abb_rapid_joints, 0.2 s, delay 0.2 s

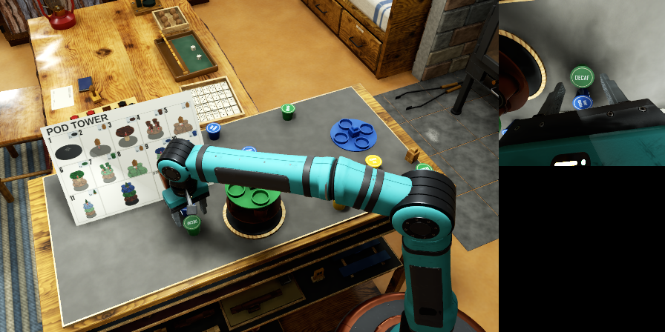R joints -39 10 89 0 81 40, 608 438 90, -1 0 -100, 3 100 0, 67. Camera -93 673 1097, 57 -35 -75, -55 -84 -2
MoveAbsJ [-38.6,10.2,88.7,0.1,81.2,40.1], vmax, fine, tool0;
g_MoveTo 67.3;

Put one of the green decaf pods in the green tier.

MoveAbsJ [-38.6,10.6,91.7,0.1,77.8,40.1], vmax, fine, tool0;
